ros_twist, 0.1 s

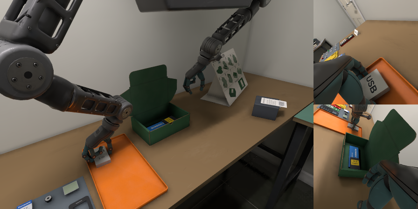R 165 -197 157, -8 -16 -98, 43 88 -18, 42, tips 14 18 124, 23 75 125, 7 75 125, -10 40 66. L 138 333 18, 1 1 -100, -5 -100 -1, 59, tips 15 -8 124, 24 -84 126, 6 -80 125, -10 -40 67. Base. Camera -444 401 513, 76 -45 -46, -53 -85 -4

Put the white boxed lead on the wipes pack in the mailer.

right_twist: {linear: {x: 0.000, y: 0.000, z: 0.000}, angular: {x: 0.00, y: 0.00, z: 0.00}}
right_gripper: {position: 0.042}
right_thumb: {thumb_x: 0.000, thumb_y: 0.000, thumb_z: 0.000}
right_index: {index_x: 0.000, index_y: 0.000, index_z: 0.000}
right_middle: {middle_x: 0.000, middle_y: 0.000, middle_z: 0.000}
right_ring: {ring_x: 0.000, ring_y: 0.000, ring_z: 0.000}
left_twist: {linear: {x: 0.000, y: 0.000, z: 0.000}, angular: {x: 0.00, y: 0.00, z: 0.00}}
left_gripper: {position: 0.041}
left_thumb: {thumb_x: 0.000, thumb_y: 0.000, thumb_z: 0.000}
left_index: {index_x: 0.000, index_y: 0.000, index_z: 0.000}
left_middle: {middle_x: 0.000, middle_y: 0.014, middle_z: -0.001}
left_ring: {ring_x: 0.000, ring_y: 0.000, ring_z: 0.000}
cmd_vel: {linear: {x: 0.000, y: 0.000}, angular: {z: 0.00}}
